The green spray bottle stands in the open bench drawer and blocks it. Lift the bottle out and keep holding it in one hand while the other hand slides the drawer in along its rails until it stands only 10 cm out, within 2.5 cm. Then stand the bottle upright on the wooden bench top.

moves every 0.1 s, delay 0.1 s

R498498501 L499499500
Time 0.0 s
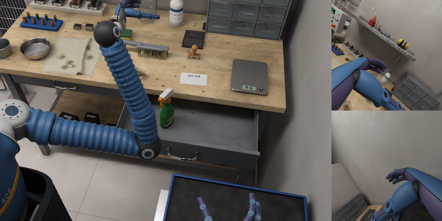C549 R536709351509498600596473491116t515473639i523611642m506611642r489611637e417762232 L478675526583520552553499416116t515527639i523389642m506389642r489389637e476778443

R499499501
hold
R499499500e501507506 L499499501e495506497
Re500506506 Le492507496
R498497501e499505507 Le490506495
Re499507508 L498501500e489509494
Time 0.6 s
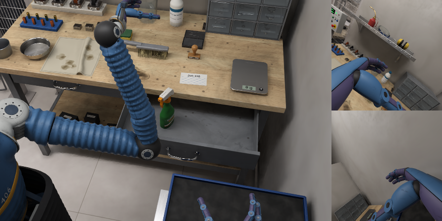C549 R536709351509498600596473491116t515473639i523611642m506611642r489611637e417762233 L479675526583520552554499416116t515527639i523389642m506389642r489389637e474779442

Re498506509 Le488508494
Re498506509 Le487507494
R499499500e497505510 Le485506493
Re496505511 Le484506492
Re496504512 Le483506492
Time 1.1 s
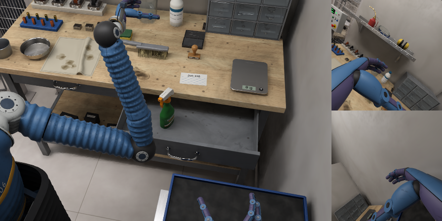C549 R536710351509498600596473491116t515473639i523611642m506611642r489611637e414761236 L479675526583520552553499415116t515527639i523389642m506389642r489389637e468779440

Re496505512 Le482506492
Re496504512 Le482505492
Re496503512 Le482505493
Re496503512 Le482504493
Re496503512 Le482503492
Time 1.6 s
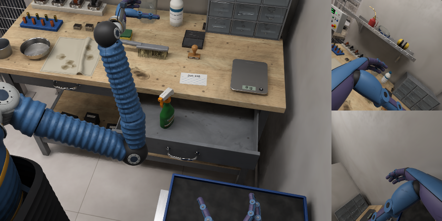C549 R536710351509498600596473491116t515473639i523611642m506611642r489611637e411761240 L479676526583520552553499416116t515527639i523389642m506389642r489389637e460780437

R498498501e496502512 Le482503492
Re496501512 Le482502493
Re496501512 Le482502493
R499498501e496500513 L499498501e482501493
Re496500512 Le482501494
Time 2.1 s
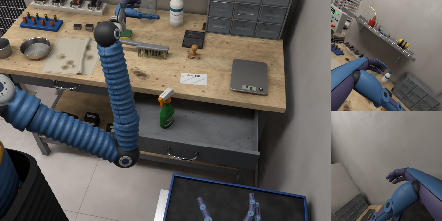C549 R536710351509498600596473491116t515473639i523611642m506611642r489611637e408759244 L479676526583520552553499416116t515527639i523389642m506389642r489389637e452780434

Re497500510 Le485501495
R499499500e498502508 Le489502496
Re499502507 Le492502497
hold
hold
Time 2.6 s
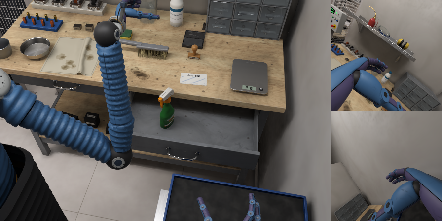C549 R536710351509498600596473491116t515473639i523611642m506611642r489611637e407758247 L479676526583520552553499415116t515527639i523389642m506389642r489389637e447779432

hold
hold
hold
hold
L500494492498496503500t500498501i500502500m500502500r500502500e499500506
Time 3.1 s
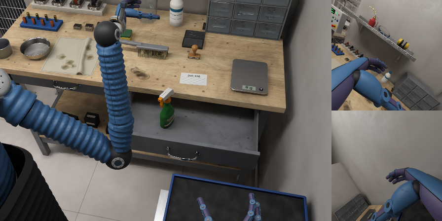C549 R536710351509498600596473491116t515473639i523611642m506611642r489611637e407758247 L479676526583520552553499416116t515527639i523389642m506389642r489389637e447779432

L503492484497492506500t500495502i500506500m500506500r500506500e501499515
L505492475496489509500t500492502i500509500m500509500r500509500e503498523
L506497470494487511500t500490501i500510500m500510500r500510500e505496514
L506506463493484513500t500491501i500510500m500510500r500510500e503496494
L505518459493484513500t500494502i500505500m500510500r500505500
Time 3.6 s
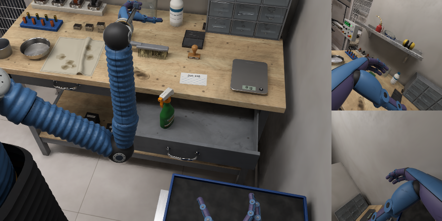C549 R536709351509498600596473491116t515473639i523611642m506611642r489611637e407758247 L480676513565537566570502429097t515515641i523403642m506402642r490402637e449777438

L504530461494486512500t500496502i500505500m500505500r500505500
L502537466495488511500t500494502i500502500m500499500r500505500
L501543471495489509500t500486504i500508500m500502500e476526485
L501545474496490508500t500499498i500502500r500501500e475528496
L501546476496491507500t500496501i500504500r500501500e474528500
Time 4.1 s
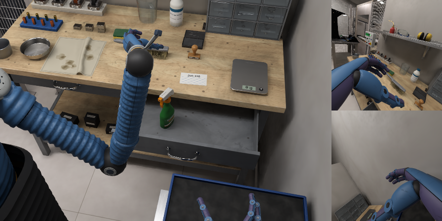C549 R536710350509498600596473491116t515473639i523611642m506611642r489611637e407758247 L481697496541553574583511446081t515505645i523411642m506409642r490408637e439787429

L501547477496492507500t500485501i499509500m500505500e474526501
L501547477496493507500t500502498i500499500m500501500e473524497
L501548478496493506500t500508496m500499500e473522487
L502549481496493506500m500497500e472518474
L504549486496494505500e472515469
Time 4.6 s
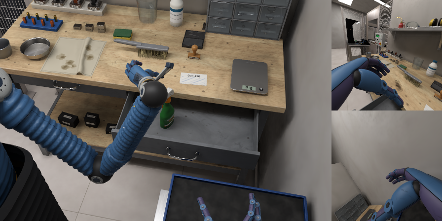C549 R536710351509498600596473491116t515473639i523611642m506611642r489611637e407758247 L481723484524561576588518457083t515508642i523410642m506410642r490409637e425800424

L509548497497496504500e475513478
L512547508498497502500e479513492
L514542517499499501500
L514535519
L511526517
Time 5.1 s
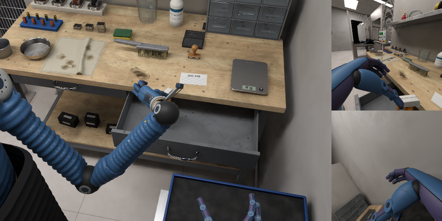C549 R536710351509498600596473491116t515473639i523611642m506611642r489611637e407758247 L487747487518563575590521461084t515508642i523409642m506409642r490409637e414807421

L508519513e496506511
L504510508
L501503503500500500500
hold
hold
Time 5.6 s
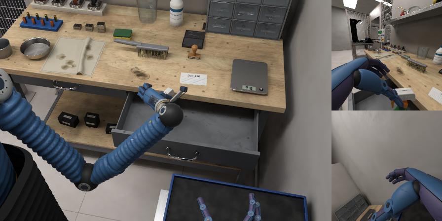C549 R536710351509498600596473491116t515473639i523611642m506611642r489611637e407758247 L490752490518563575590521461084t515508642i523409642m506409642r490409637e413808424

hold
hold
L499498502
L499497503
hold
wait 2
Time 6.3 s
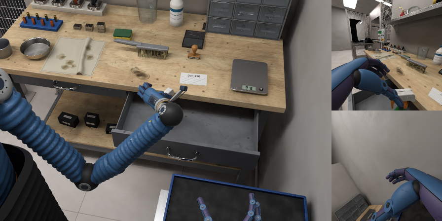C549 R536710351509498600596473491116t515473639i523611642m506611642r489611637e407758247 L490752491519563575590521460084t515508642i523409642m506409642r490409637e413808424

L502505505t500498500i500503500m500503500r500504500
L506511510t500494501i500507500m500507500r500507500e499502509
L509517515t500491501i500510500m500510500r500509500e498504515
L511519518t500490501i500505500m500505500r500505500e499504517
L511520519t500496500i500505500m500505500r500505500e499503516
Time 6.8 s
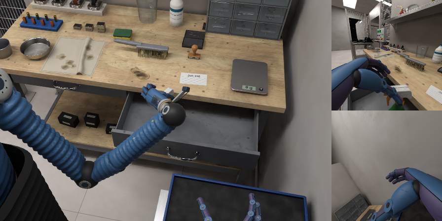C549 R536710351509498600596473491116t515473639i523611642m506611642r489611637e407758247 L493759496518563575590521461066t515499643i523419642m506418642r490418637e412810429

L511517517t500497500m500504500e500502514
L509513514t500494501i500504499e501500510
L506509510t500499500i500501500m500501500r500501500e501500506
L503504505
hold
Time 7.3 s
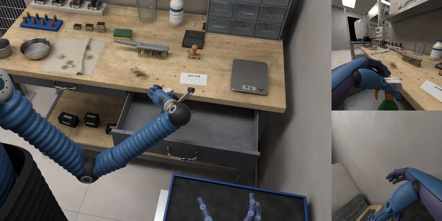C549 R536710351509498600596473491116t515473639i523611642m506611642r489611637e407758247 L498766502518563575590521461057t515494644i523422642m506422642r490421637e412810434

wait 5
L499499500
hold
hold
hold
Lt502481501i502508501m500508501
Lt503479501i503513498m500512497
Lt503479501i502514497m500513496
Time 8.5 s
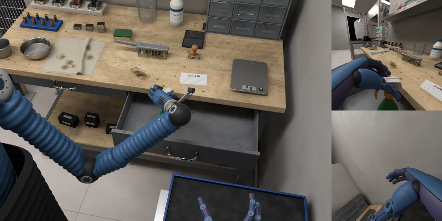C549 R536710351509498600596473491116t515473639i523611642m506611642r489611637e407758247 L498766502519563575590521460042t517484644i524427643m506427643r490421637e412810434

Lt503479499i499513496m500513495
Lt503479498i498513496m500512495
Lt503479498m500512495
Lt503478498
Lt503477498
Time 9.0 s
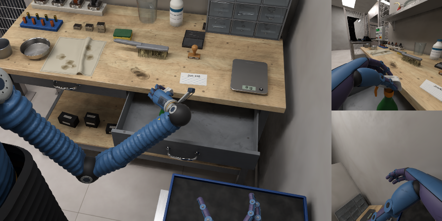C549 R536710351509498600596473491116t515473639i523611642m506611642r489611637e407758247 L498766502518563575589521461024t518472645i526434641m507433640r490421637e412811434

hold
Lm499513494
hold
hold
R498495501e502504507 L499495500e502496494
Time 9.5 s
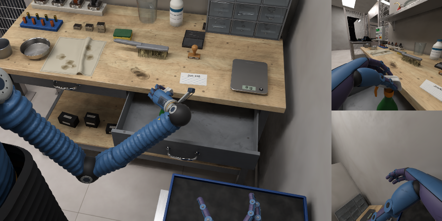C549 R536710351509498600596473491116t515473639i523611642m506611642r489611637e407758247 L498766502518563575589521461023t518472645i526434641m506433640r490421637e412811434

R498488501e501505513 L499489500e503487485
R498480501e501502519 L499480500e503477479
R498473500e501496520 L499472500e503470479
R498470500e502491518 L498468500e504468482
R499473501e502490517 L498471499e503470485
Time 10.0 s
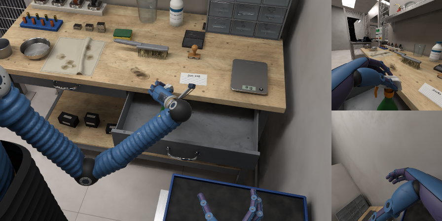C549 R536701351509498600596473491116t515473639i523611642m506611642r489611637e407756253 L498757502519564575590520460023t519472645i526434641m506434640r490421637e413799425

R499478501e501490515 L499476500e501473489
R499480501e501490515 L499478500e501474490
R499481501e500491515 L499480500e500475490
R499486500e500495515 L499486500e498478489
Re500501512 Le498488492
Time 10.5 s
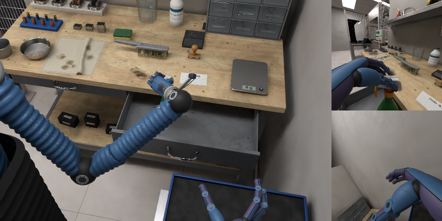C549 R536690351509499600596473491116t515473639i523611642m506611642r489611637e406750259 L498746502519563575590521460023t519472645i526434641m506434640r490421637e413786420

R499499501
hold
hold
hold
R492500509498499500500t500501500i500499500m500499500r500499500 L498488499e504500512
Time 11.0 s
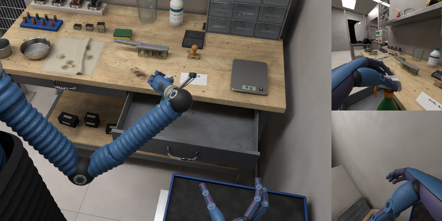C549 R536690351509498600596473491116t515473639i523611642m506611642r489611637e406751260 L498746502518563575589521460023t519472645i526434641m506434640r490421637e413786419

R485504518497497500500t500504502i500496500m500495500r500496500 L498479499e508501525
R480508528495496500500t500507502i500492500m500492500r500492500 L498470499e512500536
R476512534494495501500t500509502i500490500m500490500r500490500 L499464499e517495530
R472514539493494501500t500510501i500490500m500490500r500490500 L499456499e523487516
R470517541492493501500t500507503i500490500m500490500r500490500 L498449499e526481506
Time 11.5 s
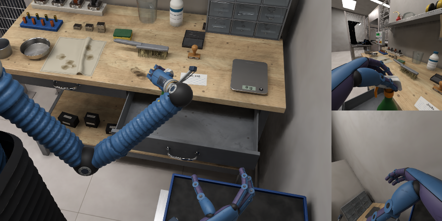C549 R527695363503506600596474499103t515482641i523600642m506601642r490601637e405750258 L498734501519563575589521460023t518472645i526434641m506434640r490421637e419784432

R469518542492493501500t500510500i500490500m500490500r500490500 L497446502499501500500e527478500
R468518542492493501500i500490500m500490500r500490500 L493448507500503500500e524479494
R467520541492493501500t500506498i500490500m500490500r500490500 L483461519500509500500
R468522540491493501500t499505500i500490500m500490500r500490500 L473476530500514500500
R468523540491493501500t500508498i500490500m500490500r500489500 L468490538500517500500
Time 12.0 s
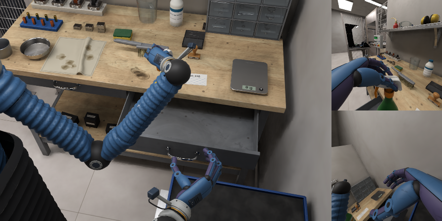C549 R511707385490520597596477514077t515491644i523583642m506584642r490584637e406749258 L494711507525564572586520452023t519472645i526434641m506434640r490421637e426779433

R468524540492493501500t500509500i500490500m500489500r500489500 L466498541501518500500e472525533
R468527538492494501500t500507501i500489500m500489500r500489500 L466503541501518500500e468526539
R469529537492494501500t500508501i500489500m500489500r500490500 L466503541501518500500e469523535
R469530535492493501500t500509501i500494500m500495500r500495500 L467503540500518499500e471520528
R469531533492493501500t500510501i500495500m500495500r500495500 L468503538500517499500e472517527
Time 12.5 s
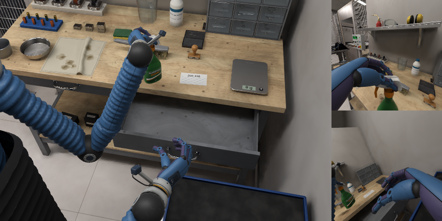C549 R494723405479534592594482528045t515506644i523566642m506566642r490567637e408751262 L478712528547564561565521427023t519472645i526434641m506434640r490421637e411791450

R470532532492494501500t500511501i500496500m500496500r500496500 L470501535500515500500e476513526
R470534532493494501500t500511500 L473501530500513500500e477511525
R470535531493494501500t500507501i500495499m500497499 L478500524500511500500e475510532
R470535529493494501500t500499500i500499500m500499500 L483499518500509500500e473509538
R470536529492494501500t500501500i500501500 L490497510e483505528
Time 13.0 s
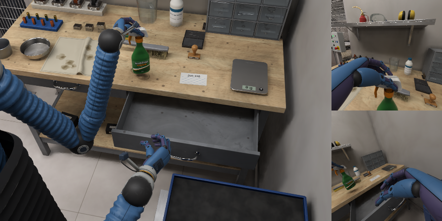C549 R478742422468545583591488541024t515521645i523559642m506561642r490562637e409755270 L466715544561564547545521413023t519472645i526434641m506434640r490421637e398796466

R470537528492494501500m500501500
R471538527493494500500 L499497498
R472540525493494500500
R475542524494494501500
R478544523495495501500 L497496499
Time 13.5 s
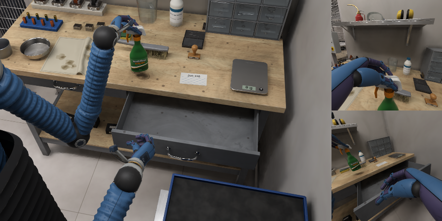C549 R463764436459555573586495552025t515521645i523561642m506562642r490562637e409761279 L465715545562564545543520412023t519472645i526434641m506434640r490421637e397796469

R483548519495497500500
R487550516496498500500
R492549512498498500500
R495546509499499500500
R498538506
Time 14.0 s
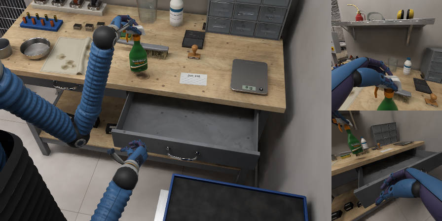C549 R456791445454559567582500557025t515521645i523561642m506562642r490562637e406768287 L465715545562564545543520412023t519472645i526434641m506434640r490421637e397796469

R499530503e492512511
R499516501
R499504500
hold
L499497499
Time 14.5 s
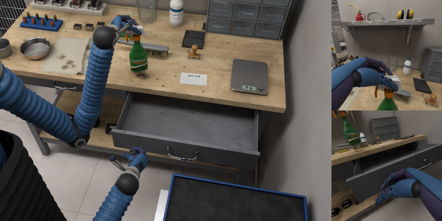C549 R456802447455559567583500556025t515521645i523561642m506562642r490562637e404772289 L465715545562564545543520412023t519472645i526434641m506434640r490421637e397796469

hold
hold
hold
R498496499 L498496498
hold
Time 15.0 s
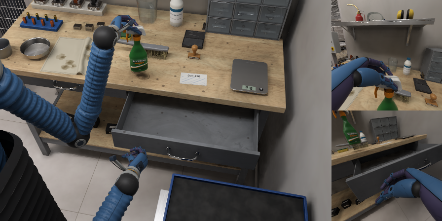C549 R456802447455559567583500556025t515521645i523561642m506562642r490562637e404772289 L465715545562564545543520412023t519472645i526434641m506434640r490421637e397796469

hold
hold
R501503510
R503507522
R504507532 L498497499
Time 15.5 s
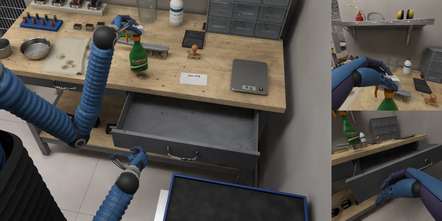C549 R457803451454559567583500556025t515521645i523561642m506562642r490562637e405772293 L465715545562564545543520412023t519472645i526434641m506434640r490421637e397796469

R506504536500500500500
R507501541
R506499546
R507499549i501506502m500504502
R507498550i501506502e518488549
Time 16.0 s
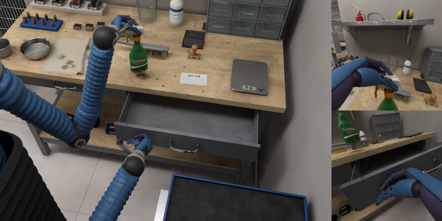C549 R461805473454558567583500556023t515521645i523558641m506560641r490562637e410772314 L465715545562564545543520412023t519472645i526434641m506434640r490421637e397796469

R507498549i501506502m500503502e529473544
R507498547i501506501e529469543
R507498542i501505501m501502501e518478544
R506497537i501506501m501501500e506489543
R504497532
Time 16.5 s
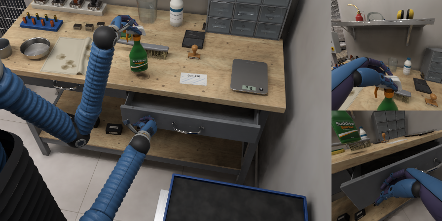C549 R465805496454558567582500557025t515521645i523561642m506562643r490562637e420761335 L465715545562564545543520412023t519472645i526434641m506434640r490421637e397796469

R504497528
R503497523
R502497518m499499500
R501497510m499499499
hold
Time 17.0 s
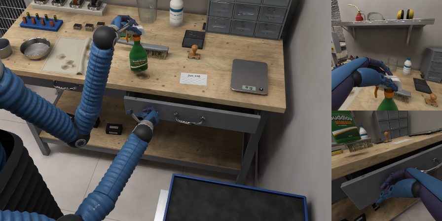C549 R467805507454559567583500556026t515521645i523563642m506562643r490562637e420759347 L465715545562564545543520412023t519472645i526434641m506434640r490421637e397796469

Ri500503501
Ri500503501
Ri500502500
R498497493 L499501499501500500500
R496495483i501501500 L499510499502500500500e479510502
R494493472i500498500 L499517498503500500500e463513513
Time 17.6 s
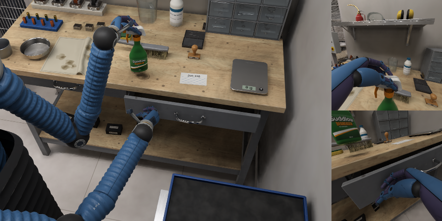C549 R467804504454559567583500556027t515521645i523565643m506562642r490562637e421759344 L465717545562563546543522412023t519472645i526434641m506434640r490421637e394798469

R492489465i500497500 L498521498503500500500e458514514
R491484463 L498519499502500500500e465511508
R492480466 L499515500e474509507
R494479472 L499508500e483505507
R495481479e506492479 L499503500500500500500e491502504
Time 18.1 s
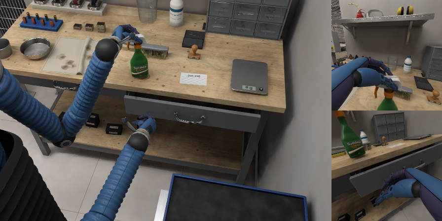C549 R463797487455559567583500556025t515521645i523562643m506562642r490562637e422760324 L465727545562562548543524413023t519472645i526434641m506434640r490421637e377803474

R496485486e508489486 Le497501501
R497491493e506492495
hold
hold
hold
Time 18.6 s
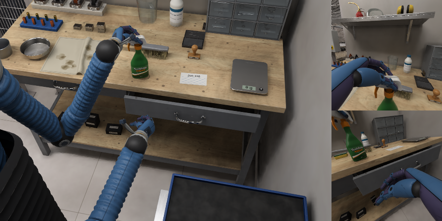C549 R463794484454559567583500556025t515521645i523562643m506562642r490562637e424757319 L465728546562562548543524413023t519472645i526434641m506434640r490421637e377803474

L498496498
hold
L498496498
L498496498
hold
hold
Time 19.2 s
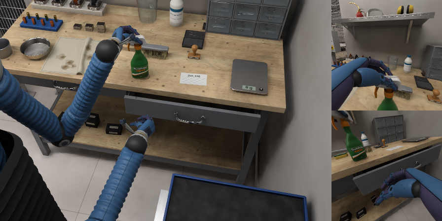C549 R463793484454559567583500556025t515521645i523562643m506562642r490562637e424757319 L465727545562562548543524413023t519472645i526434641m506434640r490421637e377803474

hold
L498498499t501489499i499506498m500506497
Lt501500500i500500501m500501500
L499497499t500501500i500499500m500499500r500499500
R499498499
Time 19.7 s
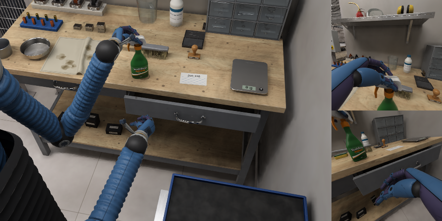C549 R463793484454559567583500556025t515521645i523562643m506562642r490562637e424757319 L465728545562562548543524413026t519474645i526433642m506433640r490421637e377803474

Lt500499500i500499499m500499499r500498500
Lt500500501i500499500r500498500
Lt500504500i500495500m500495500r500495500
Lt499514500i499491501m500490502r500492500
Lt497519499i498493501r500494500
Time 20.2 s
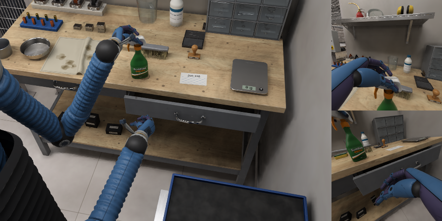C549 R463794484454559567583500556025t515521645i523562643m506562642r490562637e424757320 L465727545562562548543524413039t518481645i526426641m506426640r490415637e377803474

Lt496517498i498497500r500498500
Lt497508498i498501500m500500501r500501500
Lt499498499i499502500r500502500
Lt500495500i499503500m500502500r500503500
Lt500496500m500503500r500503500
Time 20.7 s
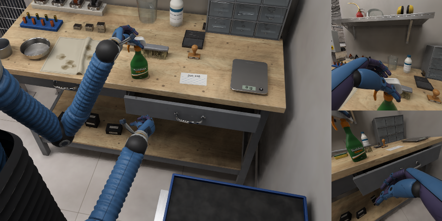C549 R463794484454559567583500556025t515521645i523562643m506562642r490562637e424757320 L465727545562562548543524413052t515491644i523425642m506423642r490414637e377803474

Lt500499500i500502500m500503500r500503500
Lm500503500r500503500
L497494499
L494486498r500502500
L491477497r500503500e511495509
L489470495r500503500e517492513
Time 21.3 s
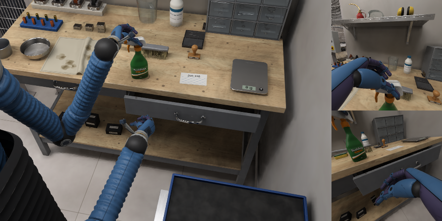C549 R463794484454559567583500556025t515521645i523562643m506562642r490562637e424757320 L464723545562562548543524413048t515490644i523427642m506427642r490419638e380801476

L489463494r500503500e525488515
L493456493r500503500e544485502
L497454492e555480490
L500456492r500503500e559477481
L501461493e554477474
